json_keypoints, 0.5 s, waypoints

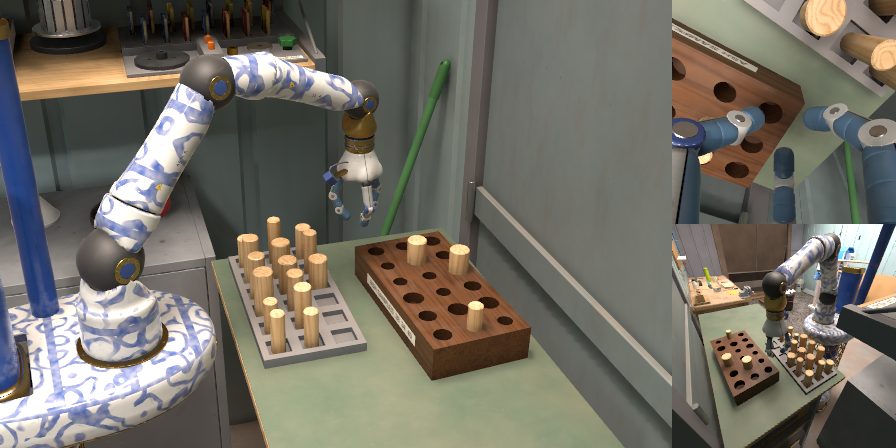R 575 145 164, 1 1 -100, 5 100 1, 35, tips 0 -26 146, 22 13 146, -22 12 146. Base. Camera -35 -1300 989, 32 82 -48, 93 -36 0
{"arm": {"points": [573.5, 144.3, 283.9, 573.2, 117.5, 163.7, 576.1, 172.4, 164.0], "thumb": [0.0, -25.9, 145.8], "index": [22.3, 12.9, 145.7], "middle": [-21.5, 12.4, 145.8]}, "base": [0.0, 0.0, 0.000]}

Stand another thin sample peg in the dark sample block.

{"arm": {"points": [486.9, 205.4, 253.5, 485.3, 177.3, 133.5, 489.8, 233.1, 133.4], "thumb": [0.0, -26.9, 147.0], "index": [22.5, 13.0, 147.1], "middle": [-22.7, 13.6, 147.2]}}
